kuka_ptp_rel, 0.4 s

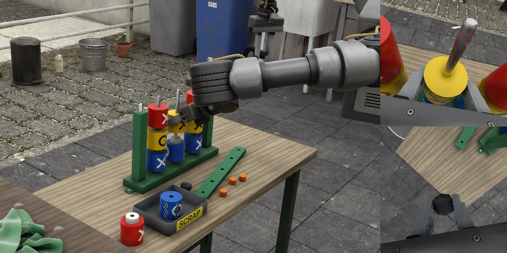R joints 133 31 -125 123 -61 25 -134, 445 -232 328, 0 0 -100, 75 66 0, 29. L joints 81 32 -106 113 -28 -59 -57, 611 114 168, 79 -23 -57, -28 -96 0, 57. Torso joints 730. Base. Camera 56 1536 783, 31 -87 -38, -93 -36 6

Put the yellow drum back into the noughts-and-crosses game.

R: GRIP(18.3)
L: PTP_REL {A1 -1.61, A2 -0.08, A3 -2.07, A4 -1.52, A5 6.42, A6 0.18, A7 -4.83}
L: GRIP(45.1)
